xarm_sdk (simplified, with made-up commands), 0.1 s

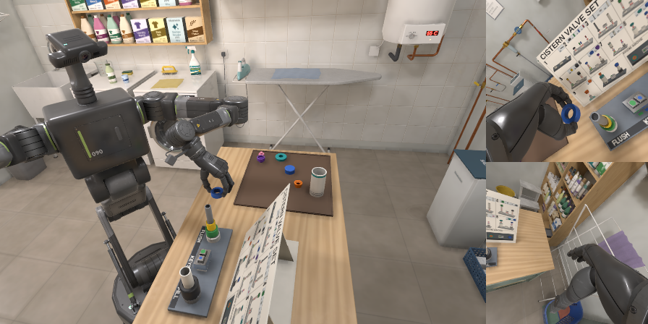R 544 -270 1318, 0 0 -100, 100 0 0, 96, tips 15 -12 123, 21 106 124, 4 106 125, -13 107 122, -28 104 102. L 444 228 1061, 0 0 -100, -81 -58 0, 37, tips 15 -20 124, 24 -72 125, 6 -72 125, -10 -42 56, -22 -42 51. Base. Camera 1071 -82 1654, -68 46 -57, 59 80 -6
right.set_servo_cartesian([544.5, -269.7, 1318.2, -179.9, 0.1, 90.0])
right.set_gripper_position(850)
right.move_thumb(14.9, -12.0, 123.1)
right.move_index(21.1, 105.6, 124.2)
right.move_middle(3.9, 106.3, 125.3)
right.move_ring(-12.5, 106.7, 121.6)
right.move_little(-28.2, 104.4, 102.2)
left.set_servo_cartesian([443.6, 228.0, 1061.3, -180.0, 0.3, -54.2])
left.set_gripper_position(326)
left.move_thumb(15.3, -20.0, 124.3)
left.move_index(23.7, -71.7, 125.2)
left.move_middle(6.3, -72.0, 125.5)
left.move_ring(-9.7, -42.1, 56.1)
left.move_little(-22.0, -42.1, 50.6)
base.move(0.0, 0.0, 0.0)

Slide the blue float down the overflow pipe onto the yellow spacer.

right.set_servo_cartesian([544.2, -270.6, 1318.5, -180.0, 0.1, 90.0])
left.set_servo_cartesian([446.8, 188.1, 1058.1, -179.8, 0.3, -54.9])
left.set_gripper_position(197)
left.move_thumb(16.2, -36.4, 120.9)
left.move_index(23.2, -63.3, 123.4)
left.move_middle(6.2, -63.6, 123.2)
left.move_ring(-9.8, -42.3, 56.0)
left.move_little(-21.7, -42.1, 50.5)
